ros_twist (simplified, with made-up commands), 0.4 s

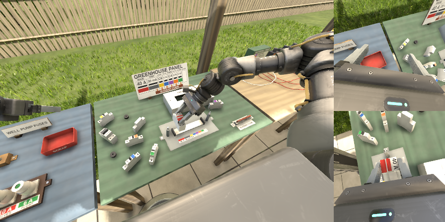R 447 -213 986, 1 64 -77, 100 0 0, 44. L 590 314 1106, 56 -31 -77, -47 -88 0, 110. Base. Head -20 49. Camera 123 -28 1453, 62 -23 -75, -35 -94 0

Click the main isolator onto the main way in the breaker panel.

right_twist: {linear: {x: -0.014, y: -0.008, z: -0.088}, angular: {x: 0.01, y: 0.00, z: 0.14}}
right_gripper: {position: 0.034}
left_twist: {linear: {x: 0.000, y: 0.000, z: 0.000}, angular: {x: 0.00, y: 0.00, z: 0.00}}
left_gripper: {position: 0.110}
cmd_vel: {linear: {x: 0.000, y: 0.000}, angular: {z: 0.000}}
head: {pan: 0.00, tilt: 0.00}
